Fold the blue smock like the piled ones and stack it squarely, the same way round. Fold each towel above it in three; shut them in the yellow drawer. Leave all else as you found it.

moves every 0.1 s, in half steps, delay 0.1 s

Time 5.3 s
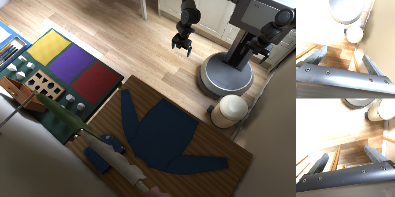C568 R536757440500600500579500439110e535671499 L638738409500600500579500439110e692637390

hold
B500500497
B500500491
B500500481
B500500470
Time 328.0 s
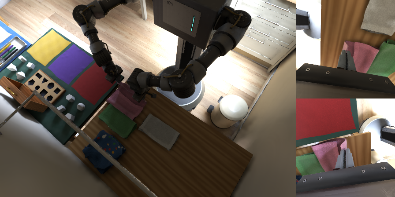C568 R429766391507600503561494579004e402672439 L472766359501600507439506421003e524672337

R463506455494500499500 L466506453501498506500
R463512455492500499500 L466514453499500508500
R465516455492500499500 L465516455499500508500
R469522458492500499500 L467522460497500508500
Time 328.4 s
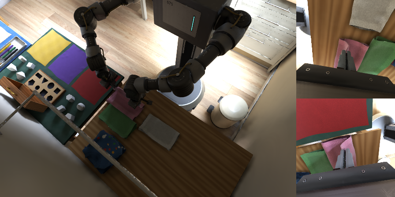C568 R421766381509600499560495580004e404672435 L464766348497600509439505421003e522673339

R472530462492500501500 L470530462497500508500
R472534464490500501500 L472534462497500510500
R474534467490500501500 L474534467497500510500
R477534471492500503500 L479534473495500507500
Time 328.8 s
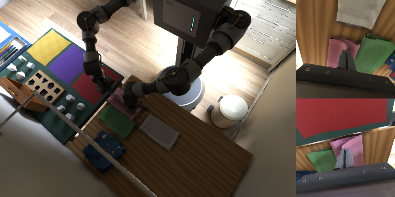C568 R415772372509599494560499580004e407676432 L457772340492599507439501421003e519677342

R483534478492502503500 L483534478495500507500
R486536482492500503500 L486536482495500507500
R488534484492500503500 L488534482495500507500
R492532487 L491532489
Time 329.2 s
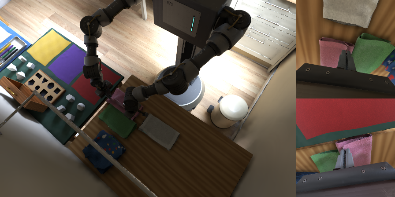C568 R411779367508599488561505579004e409682430 L454779335487599504439495421003e517683345

R495528493 L495526491
R498516498 L496516498
L500506500
hold
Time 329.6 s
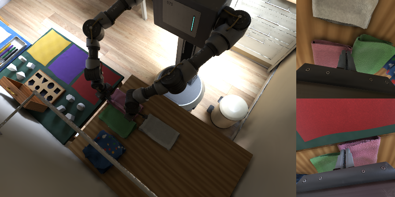C568 R410784366507599486560507579004e411686429 L452784333485599503439493421003e516688349

hold
hold
hold
hold
R499498496498500502518 L499498496498500502519
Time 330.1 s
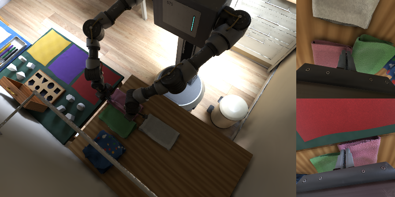C568 R410784366507599486560507579004e411686429 L452784334485599503439493421003e516688349

R495498493 L495498493
R493496491496500503500 L493496491496500503500
R493496491496500503500 L493496491496500503500
R491494489493500505500e496490501 L492494487493498505500
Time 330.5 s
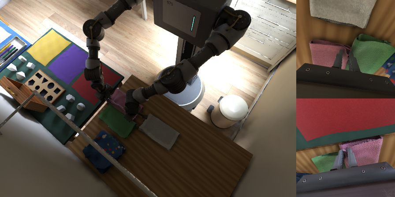C568 R409784365506599485560509579021e411685429 L451784333484599501439491421022e516688349

R490492487493500505500 L490492487493500505500
R488490484491500505500 L488490484493500505500
R490488485491500507500 L488488484491500507500
R489476489489500509500 L490476487489500509500
